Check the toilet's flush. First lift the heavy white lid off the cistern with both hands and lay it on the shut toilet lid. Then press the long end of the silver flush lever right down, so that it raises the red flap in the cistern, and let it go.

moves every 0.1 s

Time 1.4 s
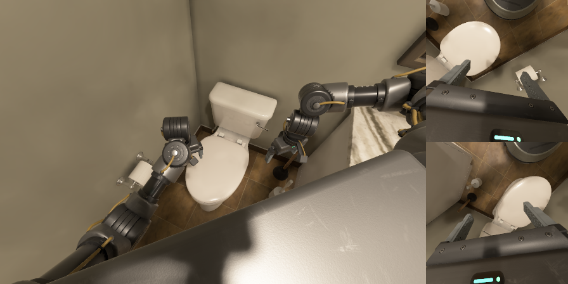C558 R568669341500600500406500466110e622575331 L473669336500600500406500466110e443633270

hold
R500501500 L500501500
R500504500e500504500 L500504500e500504500
R500509500e500509500 L500509500e500509500
R500514499e500515500 L500514500e499515500
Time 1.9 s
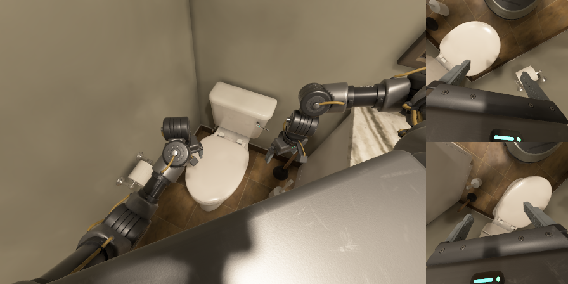C558 R568669341500600500406500466110e622575331 L473669336500600500406500466110e443633270

R500518500e500518500 L500518500e499519500
R500522500e500522500 L500522500e500522500
R500526500e499525500 L500526500e501524499
R499530500e499528500 L500530500e502525497
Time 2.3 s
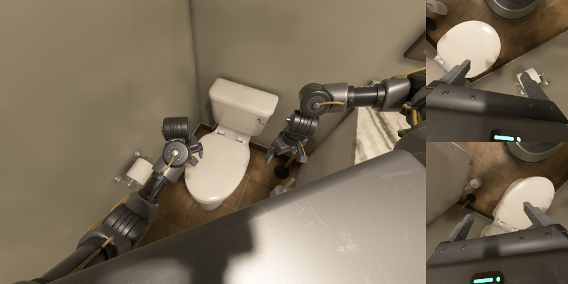C558 R568670341500600500406500466110e622575331 L473669336500600500406500466110e443633270

R499528500e499526500 L500528500e501525498
R500525500e500525500 L500526499e500524499
R500523500e501523500 L500523499e500524500
R500522499e501523500 L499522499e499523500
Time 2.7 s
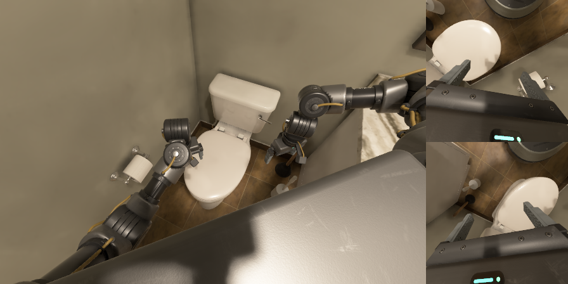C558 R568671341500600500406500466110e622576331 L473671335500600500406500466110e443634269

R500522500e500523500 L500522500e500523500
R500522500e500523500 L500522500e500523501
R500523500e500523500 L500523500e500523500
R500523500e500523500 L500523500e500523500
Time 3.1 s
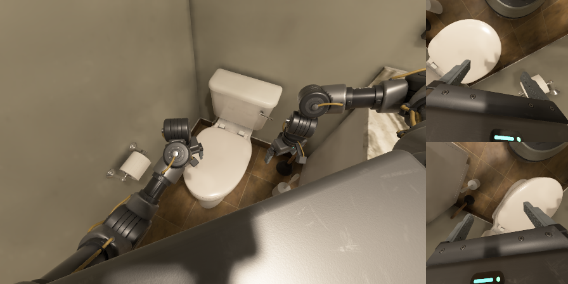C558 R568671341500600500406500466110e622576331 L473670335500600500406500466110e443634269

R500522500e500523500 L499523500e500523500
R500523500e500523500 L500524500e500524500
R500523499e500524500 L500523500e500524500
R500524500e500524500 L500524500e500524500
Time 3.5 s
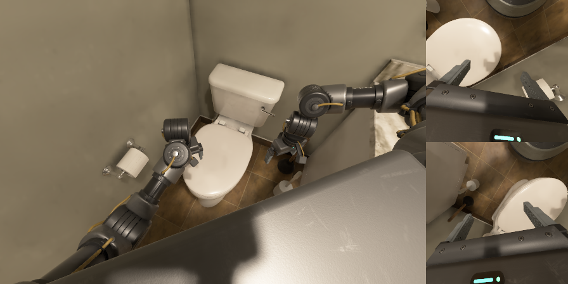C558 R568671341500600500406500466110e622576331 L473671336500600500406500466110e443634269

R500523500e500524500 L500523500e500524500
R500524500e500524500 L500524500e500524500
R500523500e500523500 L500522500e499523500
R500523500e500523500 L500523500e500523500
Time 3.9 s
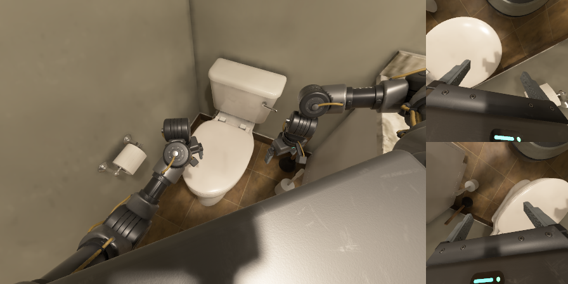C558 R568671341500600500406500466110e622576331 L473670336500600500406500466110e443634269

R500523500e500523500 L500523500e500523500
R500523500e500524500 L500524499e500524500
R500523499e500524500 L500523500e499524500
R500524499e500524500 L499524500e499525500
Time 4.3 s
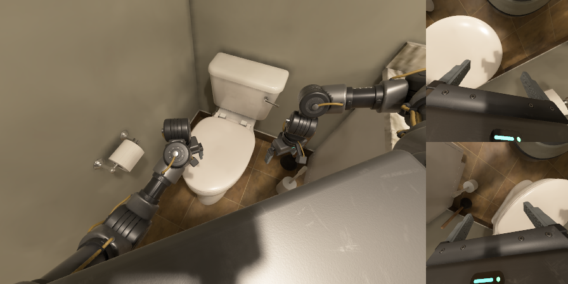C558 R568671341500600500406500466110e622576331 L473670336500600500406500466110e443634269

R500524500e500524500 L499524500e500524500
R500524500e500524500 L500524500e500524500
R499523500e500524500 L500524500e500524500
R500523500e500524500 L500523500e500524500
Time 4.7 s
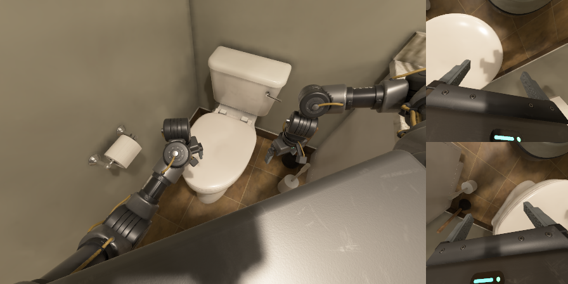C558 R568670341500600500406500466110e622576331 L473670336500600500406500466110e443634269

R500522500e500523500 L500522499e499524500
R500518500e501521500 L500518499e498523502
R500513500e501516500 L500513500e498517502
R499508500 L500508501e499511502
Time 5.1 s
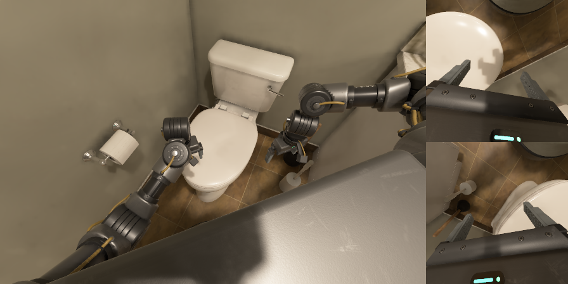C558 R568669341500600500406500466110e622575331 L473669335500600500406500466110e443633270

hold
hold
hold
hold
R500501502500500500494
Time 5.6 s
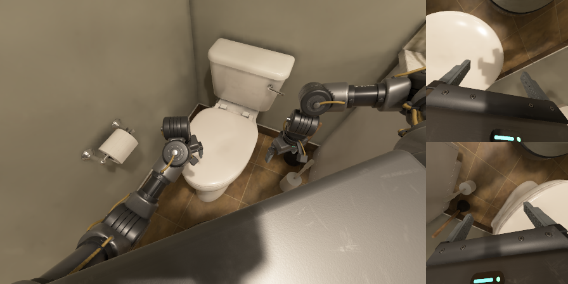C558 R568669341500600500406500466110e622575331 L473668336500600500406500466110e443633270

R495499512503498498500
R489496524506495495484
R481493539510492492500e465495530
R477491549512491490489e454485538
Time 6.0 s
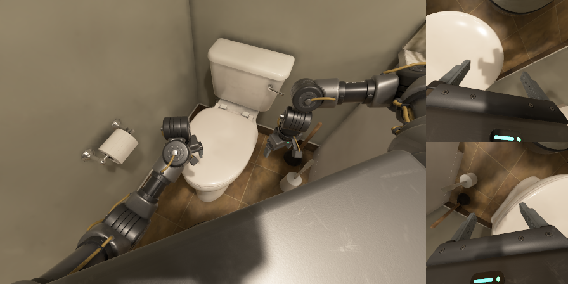C558 R564667349505600507408507461094e616575337 L473668336500600500406500466110e443633270

R474490555514490489500e446476541
R474489557514489489493e443476536
R475488556515488489500e445480529
R476488555515488488494e449487523
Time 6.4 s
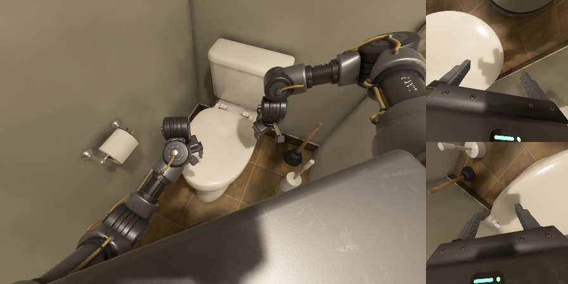C558 R555664370516595526417528452076e596567350 L473669336500600500406500466110e443633270

R476488551515489488500e449489519
R476488549515489489496e451489515
R477487547515489489500
R479487544515488489500
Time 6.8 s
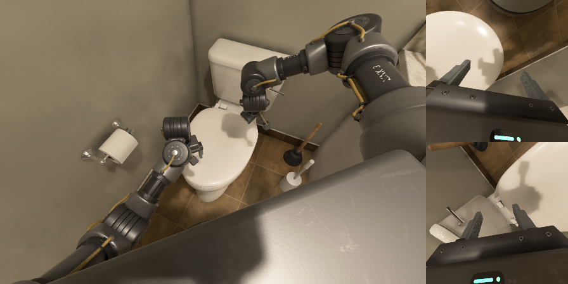C558 R546659389525585547430549448066e577563357 L473669336500600500406500466110e443633270

R479488542515488488500
R479488541515489489496
R479488540515489489500e466502502
R480487538515489489500
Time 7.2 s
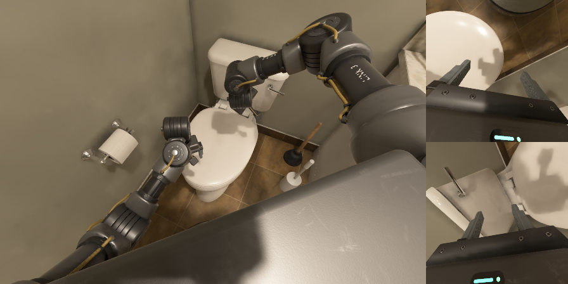C558 R538654406528570566446568450062e564563358 L473669336500600500406500466110e443633270

R480487537515488489500 L500500499
R480487536515488489500e483511498
R481488535515488489500e490513498
R481488534515488488500e493514498
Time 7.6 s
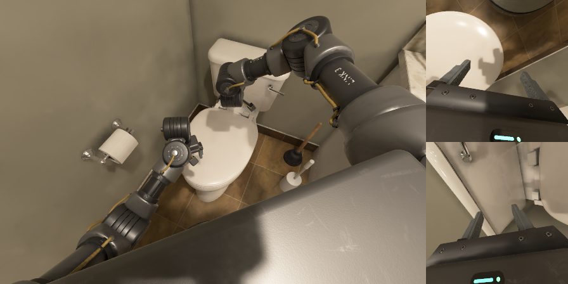C558 R530649420526551582465584458062e556566358 L473669336500600500406500466110e443633270

R481488534515488488500e492511498
R481488534515489489500e490509498
R481488533515489489500e487505499
R480488532514488489500e482505497
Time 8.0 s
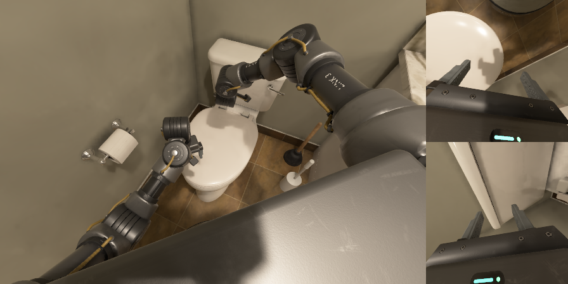C558 R523643434519531593484595472062e551569357 L473668335500600500406500466110e443633270

R482489529513489490500e482505497
R484491526511490491500e483508496
R490495515507493494500e489507497
Re497503499
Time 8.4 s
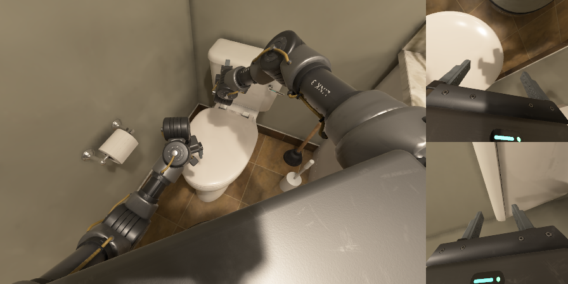C558 R517640444510514598499599486062e545572356 L473669335500600500406500466110e443633270

L500500500
R501502499
hold
R501501505500500500497
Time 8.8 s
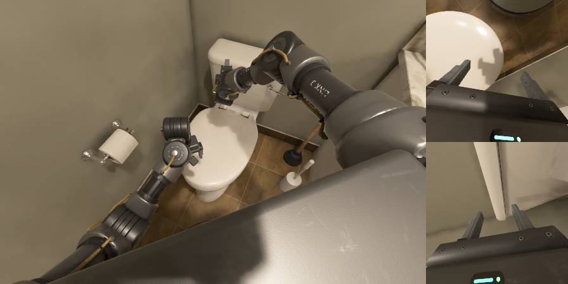C558 R517640444509514599499599486062e545572356 L473669336500600500406500466110e443633270

R501502512e500507498
R502503519e500514497
R502505522500500501500e500517495
R502504523500500501496e498519494
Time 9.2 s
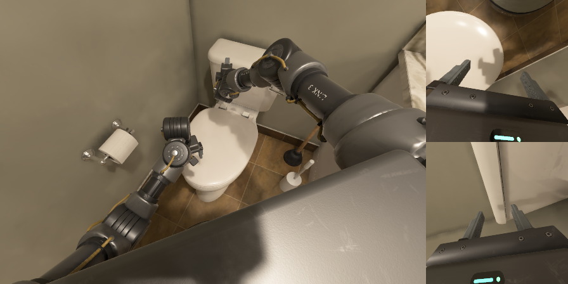C558 R517641450510514599499599486059e544576355 L473669336500600500406500466110e443633270

R501503522e496522493
R501502519e496520493
R501502513e497516494
R501500508500499500497e500508497
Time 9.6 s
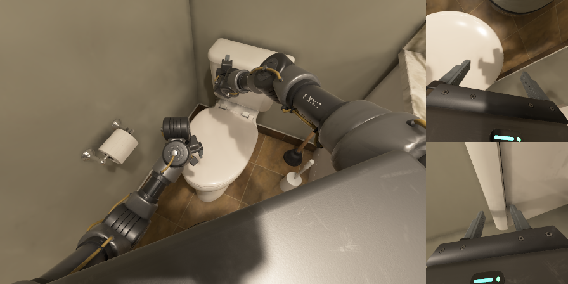C558 R518641457510514599498599486055e543583352 L473669336500600500406500466110e443633270

R500495503e504499501
R501490502e508491504
R501485503499500500500e511486506
R502481503499500500495e512484507
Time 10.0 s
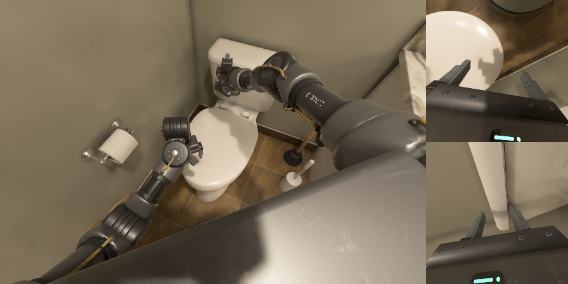C558 R518640457509516598498599484053e545582353 L473669335500600500406500466110e443633270

R502479504499501500500e512484506
R503477505500501500496e510486505
R504480506e508493503
R505486508
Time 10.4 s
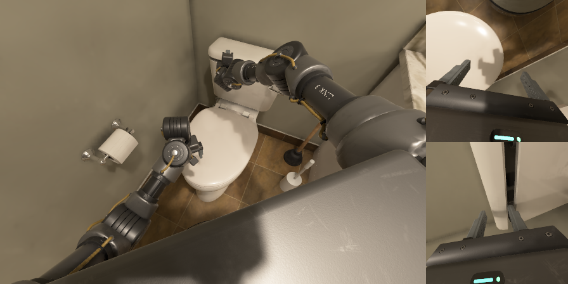C558 R518636458509519598498598481047e549577355 L473669335500600500406500466110e443633270

R506490510
R507492511502500500497
R508491513
R507492511503501499460
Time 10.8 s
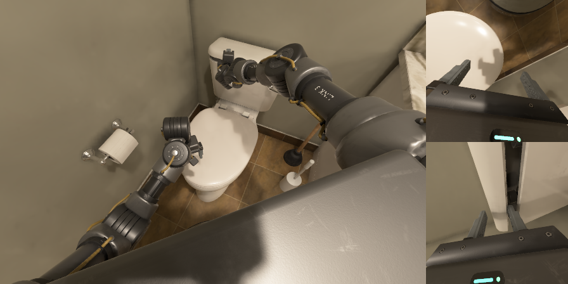C558 R519636461508520598497598480046e549579354 L473669335500600500406500466110e443633270

R506493509503501499460e498509497
R505494507503501499464
hold
hold
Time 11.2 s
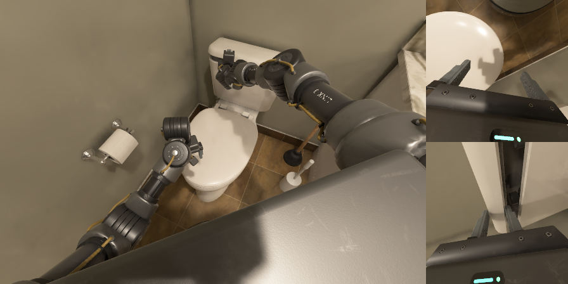C558 R519635462509518598497598482036e549581354 L473669336500600500406500466110e443633270

R504495506
hold
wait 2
R500494499
R496495491
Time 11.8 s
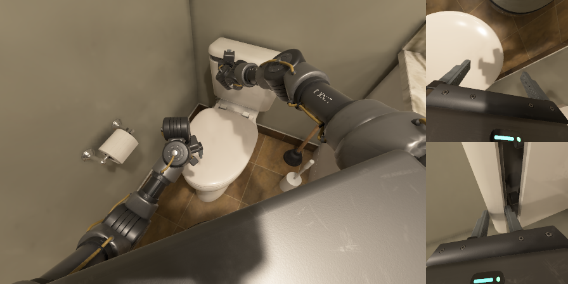C558 R520635461509518598497598482036e549581354 L473669336500600500406500466110e443633270

R492496483
R488496476500500499500
R486497474499501499500
R486500475499501498500 L499499499
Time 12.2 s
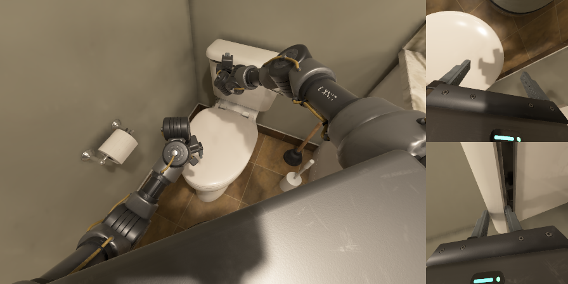C558 R515636454508515599496599485035e552579354 L473669335500600500406500466110e442633270

R492501481501501496500
R491503480
R489502479499501497500 L500499498
R488502480 L499499498
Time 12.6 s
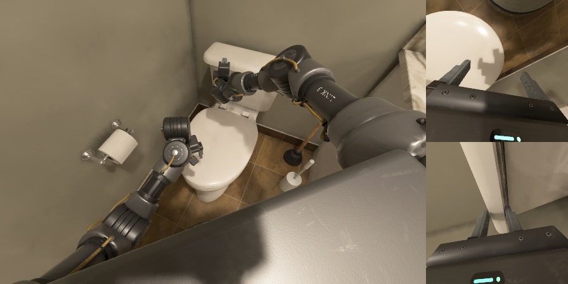C558 R513638447508511599499599490035e551580354 L473669335500600500406500466110e442633269

R492501487
hold
R498501496
hold
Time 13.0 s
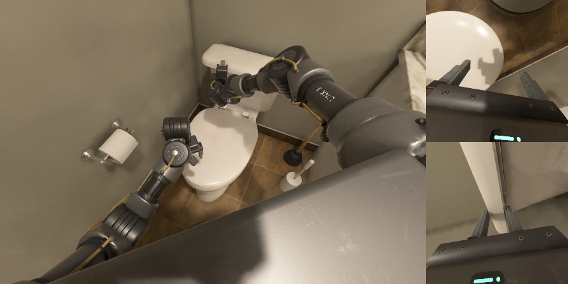C558 R512638445509510599498599490035e551580354 L473669335500600500406500466110e443633270

hold
R498504497497500498540
R498507498498500498540
R501507503500498498540
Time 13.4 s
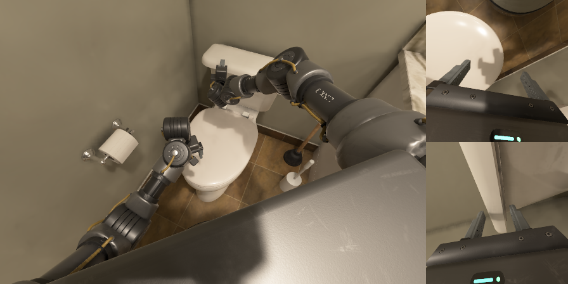C558 R511640445509511599499599489061e551580354 L473669336500600500406500466110e443633270

R506504511503497499500
R508501515506496500500
R507500515507495501500
R506500513506495501500e498515495
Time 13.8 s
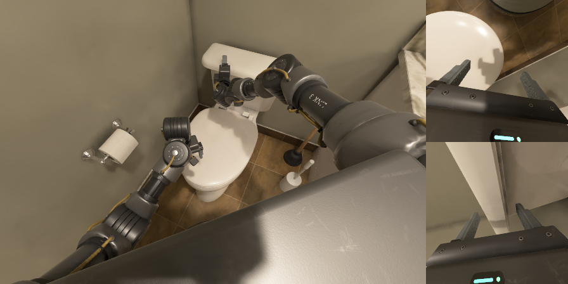C558 R514640450504503600499600497079e549584353 L473669336500600500406500466110e443633270

R505500511505496500500e499515494
Re501511496
R501499502
hold
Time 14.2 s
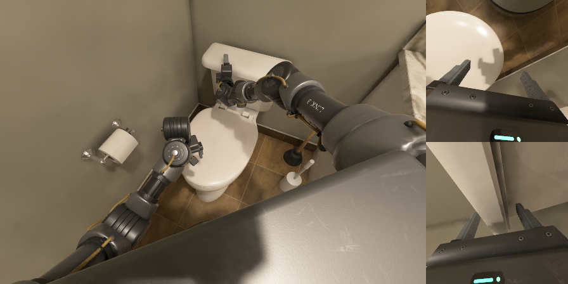C558 R515640452501500600500600500079e549588351 L473669336500600500406500466110e443633270

R501499500500500500460
R500500500500500500460
R500500500500500500460
R500499500500500500460
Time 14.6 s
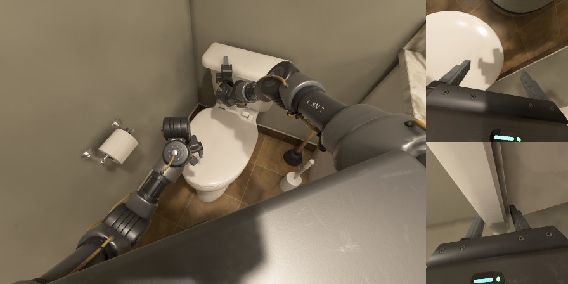C558 R515640452501500600500600500047e549588351 L473669336500600500406500466110e443633270

R500499500500500500460
R500497500501500500460
R500497500501500500490
R500497500501500500490
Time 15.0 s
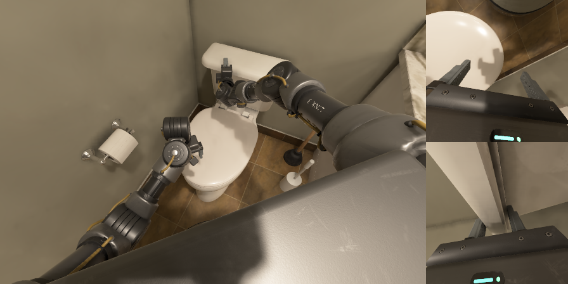C558 R515641452501501600500600499043e549588351 L473669336500600500406500466110e443633270

R500497500501500500490
hold
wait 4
R500497496502499500500 L497497510504506504497
R500497491502497500500 L494495520508512508494
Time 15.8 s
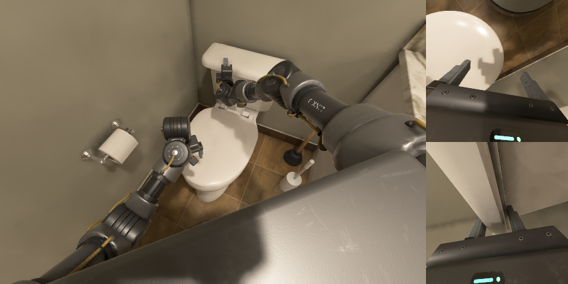C558 R515641452501501600500600499043e549587351 L473669336499600501405499468110e443633270

R500497487502496500500e512494503 L492493528510515510500
R501496486502496500500e513495502 L492494527510515510497
R502496486501496500500e513495503 L492493528511516510500
R503496487501497500500e511494503 L492493528511516511497
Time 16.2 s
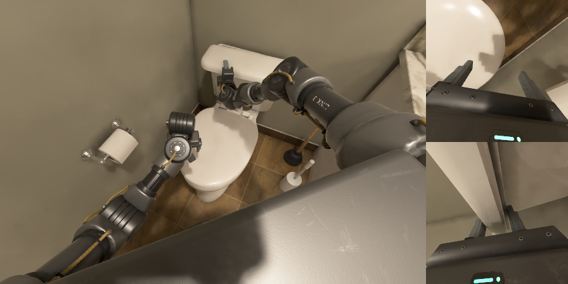C558 R515641447494501600500600499043e554585352 L470667347487598515401489487101e440630274

R502496486501497500500e509495503 L492492529511516511500
R502496487502497500500e508496501 L494492528511516510500
R502496486502497500500e507497501 L494492527511516510500
R502495486501497500500e509498501 L495492525511516510495
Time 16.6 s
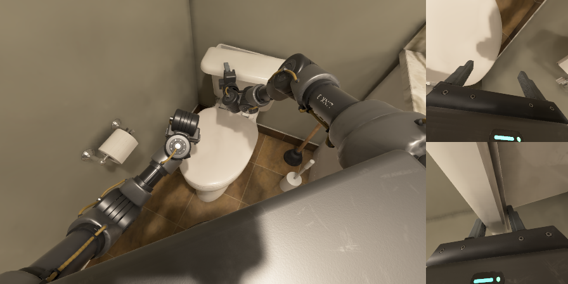C558 R515641443488500599500600500043e557583353 L467664358479592532403475506098e437627278

R501495486501497500500e510500500 L495491524511516510500
R502495486501498500500e511502499 L497491523511516510500
R502495486501498500500e511503499 L498490522511516510500
R502495485502497500500e508504499 L499490521511516511497
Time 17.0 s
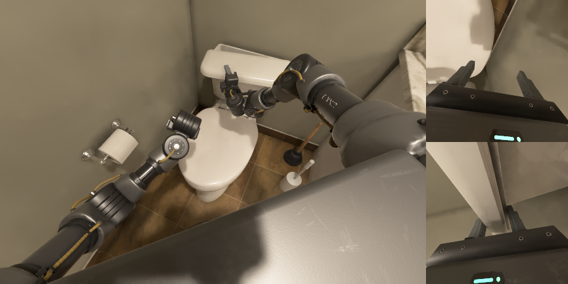C558 R515641438483501599500600499043e562584353 L466661368475583550411461521093e432625281

R501495486502497500500e507504499 L499490520511516511500
R501495485502497500500e508503498 L500490519511516510500
R501495486502497500500e507505498 L500489517510516510500
R501494486501497501500e508503499 L501489516510516510497
